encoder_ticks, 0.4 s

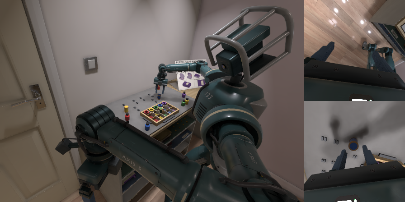R joints 89 78 -96 95 -91 84 -74, 423 -460 85, -1 -1 -100, -100 -2 1, 46. L joints -8 108 17 103 109 -93 17, 375 450 246, 0 0 -100, 0 -100 0, 110. Torso joints 356. Base. Camera 221 643 650, 20 -84 -51, -96 -28 8
3066,2935,954,3133,1012,3001,1208,46,1953,3280,2237,3217,3293,987,2245,110,356,0,0,2048

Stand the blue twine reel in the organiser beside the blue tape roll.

3058,2934,952,3119,1014,2990,1202,46,1953,3280,2237,3217,3293,987,2245,110,356,0,0,2048
